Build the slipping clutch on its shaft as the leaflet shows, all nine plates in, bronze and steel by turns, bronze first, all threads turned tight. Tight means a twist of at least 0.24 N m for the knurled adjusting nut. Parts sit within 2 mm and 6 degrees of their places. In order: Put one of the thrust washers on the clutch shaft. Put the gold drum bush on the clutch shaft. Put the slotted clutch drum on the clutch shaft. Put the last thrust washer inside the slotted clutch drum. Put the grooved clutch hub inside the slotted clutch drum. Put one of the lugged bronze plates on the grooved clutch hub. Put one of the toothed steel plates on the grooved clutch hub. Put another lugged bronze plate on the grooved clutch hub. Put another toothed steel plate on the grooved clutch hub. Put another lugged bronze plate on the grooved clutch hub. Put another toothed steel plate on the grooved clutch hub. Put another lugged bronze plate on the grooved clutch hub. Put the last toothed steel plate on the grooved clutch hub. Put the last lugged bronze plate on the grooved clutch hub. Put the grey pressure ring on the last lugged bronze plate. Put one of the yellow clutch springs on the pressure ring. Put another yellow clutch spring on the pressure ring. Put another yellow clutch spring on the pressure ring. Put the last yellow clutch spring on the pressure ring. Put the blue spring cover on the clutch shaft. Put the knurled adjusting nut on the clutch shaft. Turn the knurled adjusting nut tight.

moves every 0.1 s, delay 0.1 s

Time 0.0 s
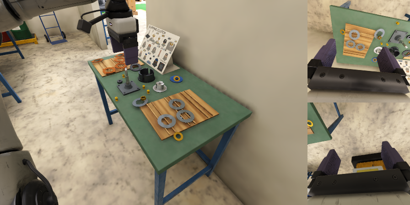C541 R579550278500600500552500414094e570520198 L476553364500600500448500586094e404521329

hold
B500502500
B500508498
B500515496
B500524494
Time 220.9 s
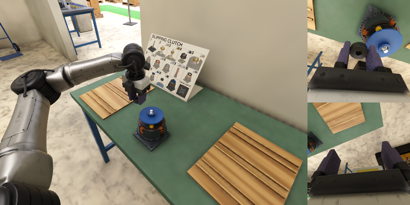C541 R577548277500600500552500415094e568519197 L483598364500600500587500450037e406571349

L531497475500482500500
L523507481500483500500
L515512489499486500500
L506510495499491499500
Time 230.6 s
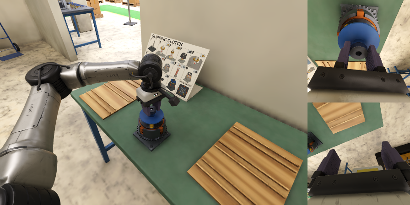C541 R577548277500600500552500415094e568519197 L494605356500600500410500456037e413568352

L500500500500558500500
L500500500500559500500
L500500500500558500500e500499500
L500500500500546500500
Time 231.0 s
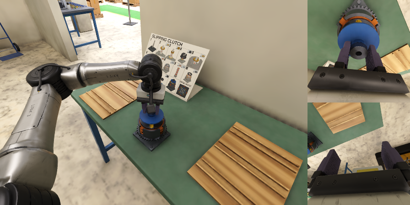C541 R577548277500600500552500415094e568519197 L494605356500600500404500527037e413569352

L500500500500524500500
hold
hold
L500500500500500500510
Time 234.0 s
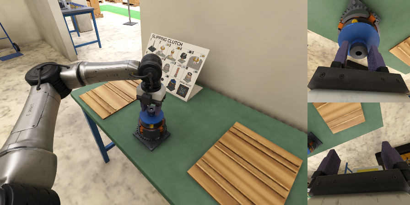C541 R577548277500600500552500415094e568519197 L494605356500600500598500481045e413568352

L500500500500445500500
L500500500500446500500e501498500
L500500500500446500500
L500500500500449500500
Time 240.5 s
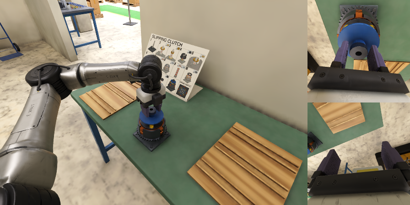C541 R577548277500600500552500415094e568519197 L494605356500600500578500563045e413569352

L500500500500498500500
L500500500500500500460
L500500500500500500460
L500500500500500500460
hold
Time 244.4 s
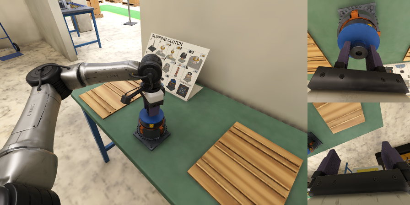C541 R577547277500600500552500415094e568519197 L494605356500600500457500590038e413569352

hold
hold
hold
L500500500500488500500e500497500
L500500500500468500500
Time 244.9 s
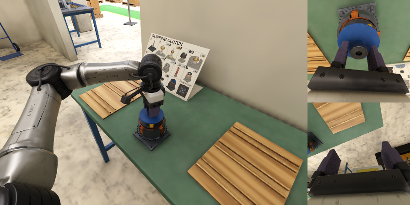C541 R577547277500600500552500415094e568519197 L494605356500600500457500590045e413569352

L500501500500452500500
L500501500500446500500
L500500500500446500500
L500499500500445500500e499497499
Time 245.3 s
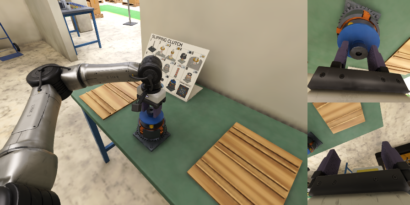C541 R577548277500600500552500415094e568519197 L494606356500600500414500551045e413570352

L500500500500445500500
L500499500500445500500
L500500500500446500500
L501500500500446500500
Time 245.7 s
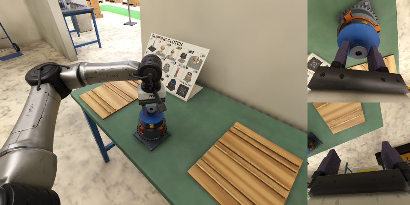C541 R577548277500600500552500415094e568519197 L494605356500600500403500475045e413568352

L500500500500446500500
L500500500500445500500
L500500500500445500500e500498500
L500500500500446500500
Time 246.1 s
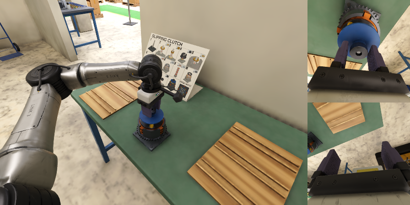C541 R577548277500600500552500415094e568519197 L494605356500600500458500409045e413569352

L500500500500446500500
L500501500500446500500
L500500500500445500500
L500500500500445500500e499497499
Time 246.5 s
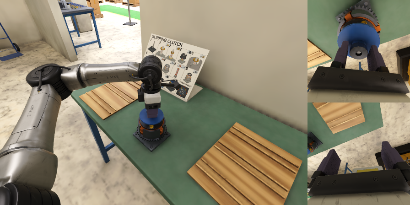C541 R577549277500600500552500415094e568519197 L494606356500600499525500403045e413570352

L500500500500446500500
L500499500500446500500
L500500500500446501500
L500500500500446500500
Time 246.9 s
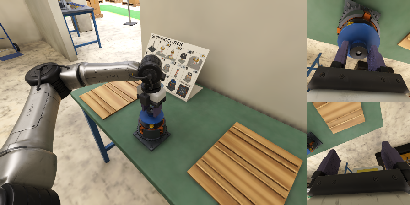C541 R577548277500600500552500415094e568519197 L494605356500600500586500449045e413568352

L500500500500445500500
L500500500500445500500e501498500
L500500500500457500500
L500500500500478500500
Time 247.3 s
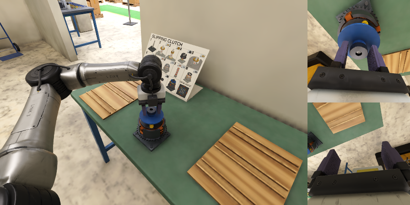C541 R577548277500600500552500415094e568519197 L494605356500600500594500533045e413568352

hold
L500500500
L500500500500500500460
L500500500500500500460
L500500500500500500460
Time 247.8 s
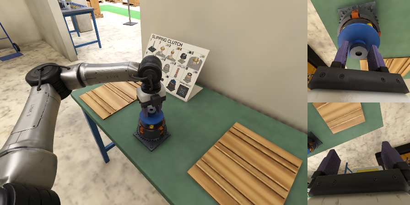C541 R577549277500600500552500415094e568519197 L494606356500600500590500544045e413569352

hold
L500500500500500500462
hold
L500500500500513500500
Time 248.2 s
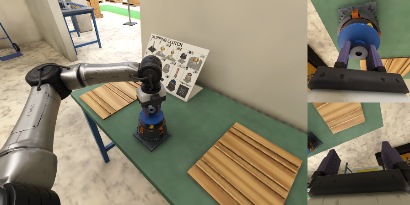C541 R577549277500600500552500415094e568519197 L494606356500600500590500544037e413569352

L500500500500535500500
L500500500500552500500
L500500500500557500500
L500500500500558500500e500496499
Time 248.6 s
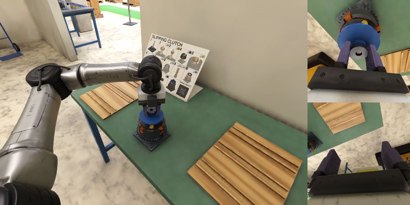C541 R577549277500600500552500415094e568519197 L494606356500600500600500503037e413569352

L500500500500558500500
L500500500500558500500
L500500500500558500500
L500500500500558500500
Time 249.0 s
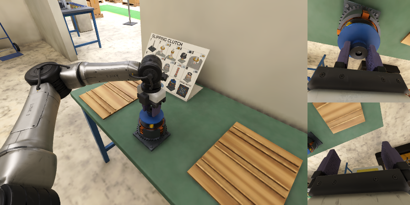C541 R577548277500600500552500415094e568519197 L494605356500600500561500421037e413568352

L500500500500558500500
L500500500500558500500
L500500500500558500500
L500500500500559500500e500499500
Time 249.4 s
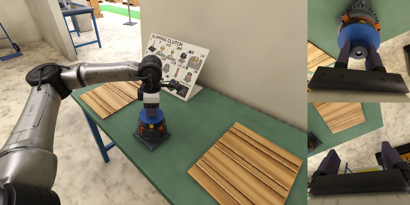C541 R577548277500600500552500415094e568519197 L494606356500600500482500402037e413569352

L500500500500558500500
L500500500500558500500
L500500500500558500500
L500500500500558500500e499497499
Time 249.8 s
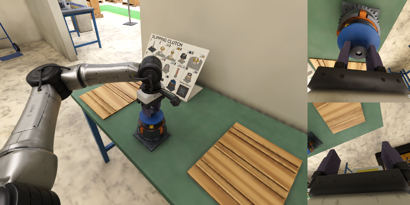C541 R577549277500600500552500415094e568519197 L494606356500600500415500447037e413570352

L500500500500558500500
L500500500500558500500
L500500500500558500500
L500500500500546500500
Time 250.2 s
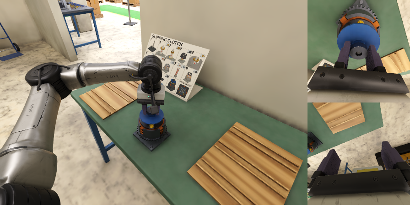C541 R577548277500600500552500415094e568519197 L494606356500600500402500517037e413569352

L500500500500524500500
hold
hold
L500500500500500500510
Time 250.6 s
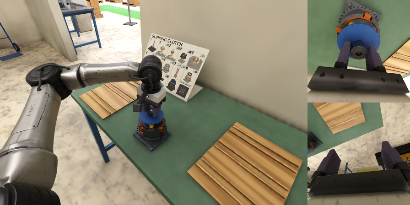C541 R577548277500600500552500415094e568519197 L494606356500600500417500556037e413569352

L500500500500500500508
hold
hold
L500500500500496500500
L500500500500478500500
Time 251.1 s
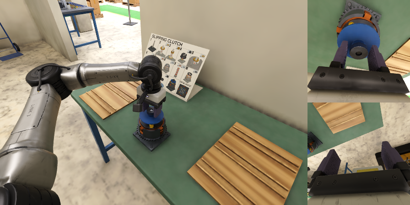C541 R577548277500600500552500415094e568519197 L494606356500600500417500556047e413569352

L500500500500458500500
L500500500500448500500
L500500500500446500500e501498500
L500500500500445500500
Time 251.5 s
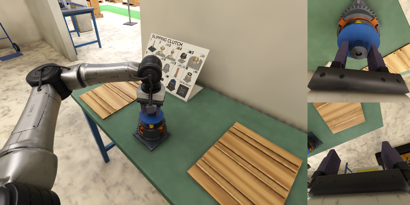C541 R577548277500600500552500415094e568519197 L494606356500600500401500510045e413569352

L500500500500445500500
L500500500500445500500
L500500500500446499500
L500500500500446499500e500498499
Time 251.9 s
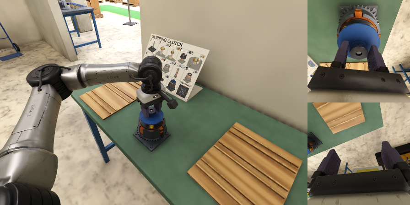C541 R577549277500600500552500415094e568519197 L494606356499600500423500436045e413570352

L500500500500446500500
L500499500500446500500
L500500500500446500500
L500500500500445500500
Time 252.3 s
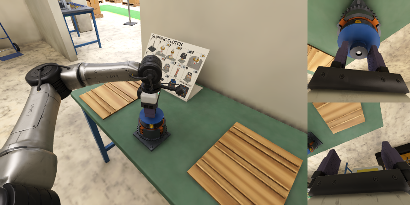C541 R577548277500600500552500415094e568519197 L494606356500600500499500400045e413569352

L500500500500445500500e501498500
L500500500500446500500
L500500500500446500500
L500500500500446500500
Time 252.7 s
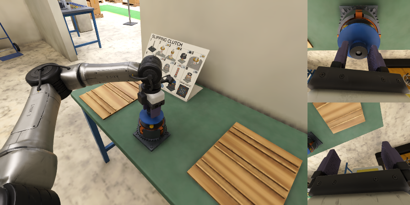C541 R577548277500600500552500415094e568519197 L494606356500600500563500423045e413569352

L500500500500446500500
L500500500500446500500e499496499
L500500500500445500500
L500499500500445500500
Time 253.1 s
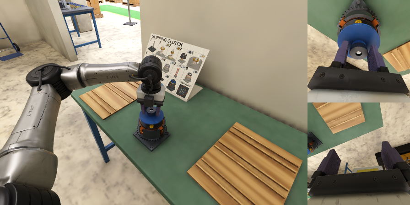C541 R577548277500600500552500415094e568520197 L494606356500600500600500500045e413568351

L500500500500446500500
L500500500500445500500
L500500500500449500500
L500500500500467500500
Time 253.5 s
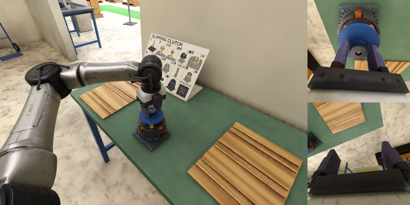C541 R577548277500600500552500415094e568519197 L494605356500600500577500563045e413568352

hold
hold
L500500500500500500460
L500500500500500500460
L500500500500500500460
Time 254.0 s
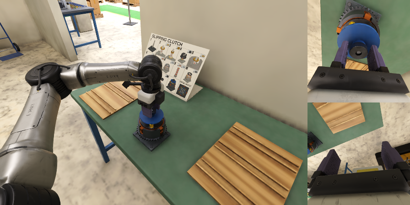C541 R577548277500600500552500415094e568519197 L494605356500600500555500583045e413568352

hold
L500500500500500500460
L500500500500500500490
L500500500500500500490
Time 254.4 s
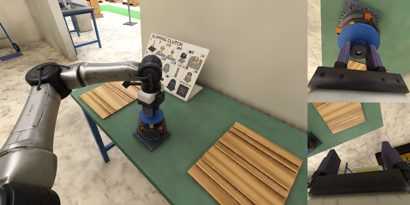C541 R577548277500600500552500415094e568519197 L494605356500600500555500583037e413568352

L500500500500500500490
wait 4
L500500500500523500500
L500500500500545500500
L500501500500555500500e500499500
L500500500500556500500
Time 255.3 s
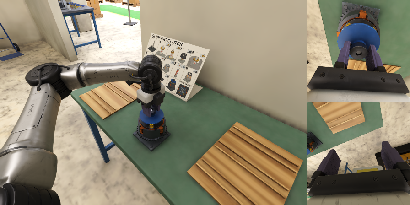C541 R577548277500600500552500415094e568519197 L494606356500600500584500554037e413569352

L500500500500557500500
L500500500500557500500
L500500500500556500500e500497499
L500500500500556500500
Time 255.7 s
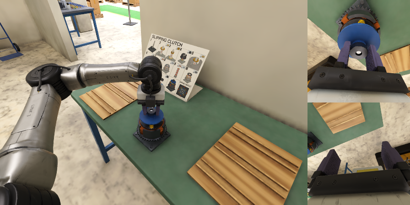C541 R577549277500600500552500415094e568519197 L494606356500600500599500487037e413569352

L500500500500556500500
L500500500500556500500
L500500500500556500500
L500500500500557500500
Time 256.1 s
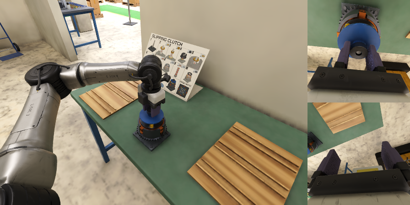C541 R577548277500600500552500415094e568519197 L494606356500600500559500419037e413568352

L500500500500557500500
L500501500500556500500
L500501500500556500500e501498500
L500501500500557500500
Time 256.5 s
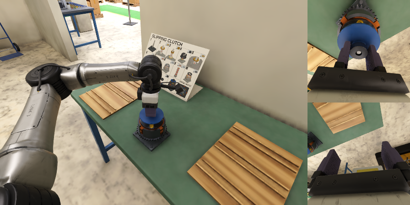C541 R577548277500600500552500415094e568519197 L494606356500600500482500402037e413569352

L500501500500557500500
L500501500500556500500
L500501500500557500500
L500501500500557500500
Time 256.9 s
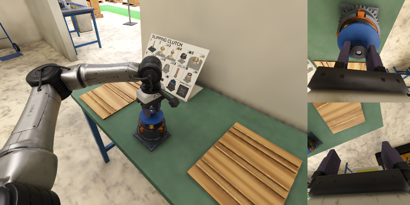C541 R577548277500600500552500415094e568519197 L494606356500600500417500445037e413570352

L500501500500557500500e500496499
L500500500500557500500
L500500500500557500500
L500500499500556499464
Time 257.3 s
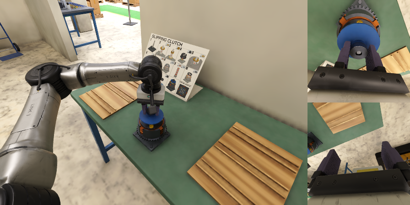C541 R577548277500600500552500415094e568519197 L494606356500600500403500523036e413568352

L500500500500556500500
L500501500500553500500
L500500500500535500500
hold
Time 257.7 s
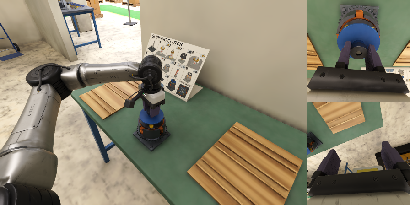C541 R577548277500600500552500415094e568519197 L494606356500600500447500585035e413569352

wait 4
L500500500500502500510
hold
hold
hold
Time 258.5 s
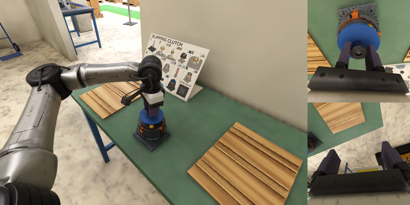C541 R577548277500600500552500415094e568519197 L494606356500600500457500590036e413569352

hold
hold
L500496500
L500489500
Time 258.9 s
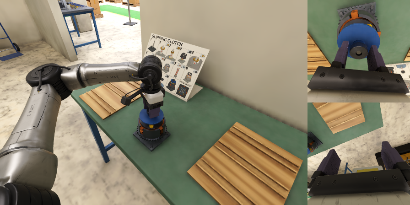C541 R577548277500600500552500415094e568519197 L494606356500600500458500591045e413569352

L499480497500500500525
L496472492
L491469485
L486472477
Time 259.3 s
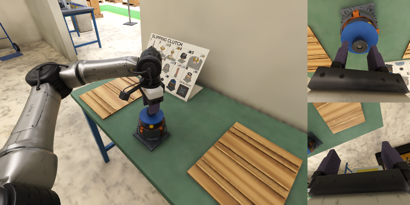C541 R577548277500600500552500415094e568519197 L493598355500600500458500591045e413568352

L485477474
L487483476
L491490484
L495496492
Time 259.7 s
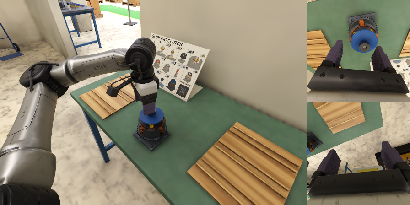C541 R577548277500600500552500415094e568519197 L487588344500600500458500591070e410567350

hold
L500500500
hold
hold
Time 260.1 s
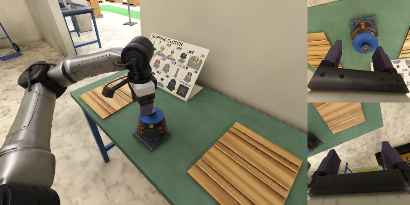C541 R577548277500600500552500415094e568519197 L487587343500600500458500591070e410567350

hold
hold
hold
hold
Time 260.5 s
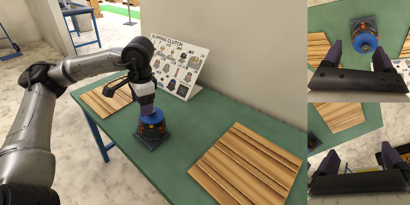C541 R577548277500600500552500415094e568519197 L487587343500600500458500591070e410567350

hold
hold
hold
hold
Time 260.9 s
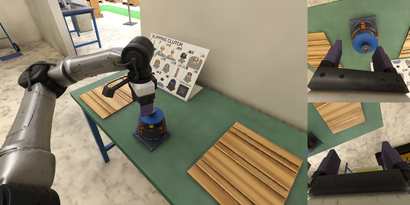C541 R577548277500600500552500415094e568519197 L487587343500600500458500591070e410567350

done
